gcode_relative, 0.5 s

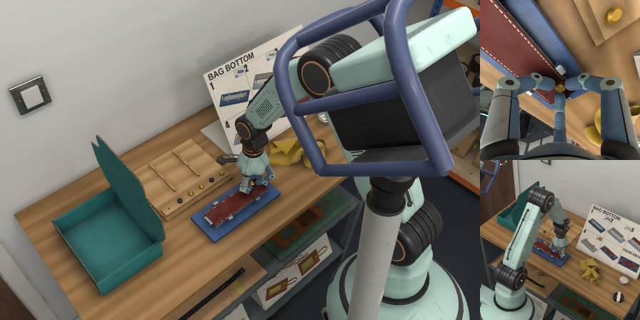R 419 4 34, -1 0 -100, 34 -94 0, 19, tips 0 -17 132, 15 9 132, -15 9 132. Base. Camera -162 612 1095, 48 -46 -75, -69 -73 0

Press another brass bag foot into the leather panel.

G91 G1 X2.9 Y4.3 Z27.7 A0.0 B0.0 C-0.5 S21.4
M100 (index) 1.0 -0.2 1.1
M100 (middle) -0.9 -0.5 0.9
